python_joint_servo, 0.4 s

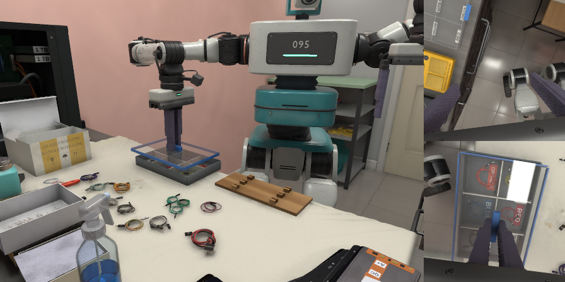R joints 81 76 -82 122 87 -91 -18, 369 -338 66, 0 -1 -100, 90 -44 1, 12. L joints -20 123 35 132 120 -77 54, 315 266 181, 0 0 -100, 0 -100 0, 128. Torso joints 269. Camera 1098 -43 331, -92 -23 -31, -24 97 0
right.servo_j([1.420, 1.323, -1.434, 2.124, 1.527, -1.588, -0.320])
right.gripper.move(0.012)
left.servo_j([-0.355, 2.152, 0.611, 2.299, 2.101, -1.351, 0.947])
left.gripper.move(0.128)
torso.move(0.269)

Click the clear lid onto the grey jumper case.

right.servo_j([1.405, 1.291, -1.436, 2.115, 1.518, -1.574, -0.297])
right.gripper.move(0.000)
left.servo_j([-0.354, 2.151, 0.611, 2.298, 2.101, -1.351, 0.946])
